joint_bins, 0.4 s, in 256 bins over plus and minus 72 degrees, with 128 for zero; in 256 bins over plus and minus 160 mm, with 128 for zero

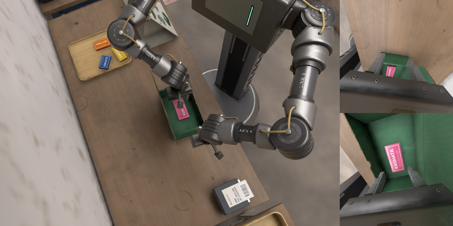R joints 78 3 -113 103 -69 -17 131, 387 -38 111, 0 0 -100, 85 -52 0, 61. L joints 90 27 -119 102 -53 -3 41, 494 171 161, 0 -16 -99, 85 -52 9, 61. Torso joints 866. Base. Camera 760 319 1325, -23 -27 -94, -65 76 -6

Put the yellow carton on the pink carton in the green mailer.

131 145 123 160 126 117 142 142 128 128 128 128 128 128 128 141 127 128 128 128
